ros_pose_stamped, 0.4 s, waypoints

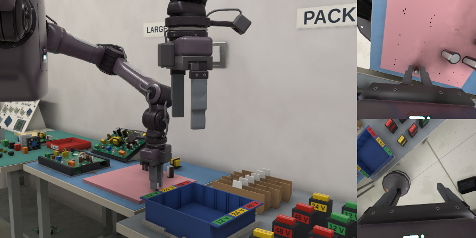R 389 -425 322, 0 0 -100, 0 -100 0, 110. L 442 122 20, 0 0 -100, 72 70 0, 20. Base. Camera 230 -999 409, 24 96 -16, 97 -24 0
right_pose: {position: {x: 0.3888, y: -0.4250, z: 0.3217}, orientation: {x: -1.000, y: 0.000, z: 0.001, w: 0.001}}
right_gripper: {position: 0.1100}
left_pose: {position: {x: 0.4416, y: 0.1223, z: 0.0201}, orientation: {x: 0.389, y: 0.921, z: 0.000, w: 0.001}}
left_gripper: {position: 0.0199}
base: {forward: 0.0000, left: 0.0000, turn_left: 0.000}

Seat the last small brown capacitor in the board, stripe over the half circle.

right_pose: {position: {x: 0.3890, y: -0.4248, z: 0.3216}, orientation: {x: -1.000, y: 0.000, z: 0.000, w: 0.000}}
left_pose: {position: {x: 0.4419, y: 0.1219, z: 0.0250}, orientation: {x: 0.389, y: 0.921, z: 0.000, w: 0.001}}
left_gripper: {position: 0.0068}
base: {forward: 0.0000, left: -0.0001, turn_left: 0.000}
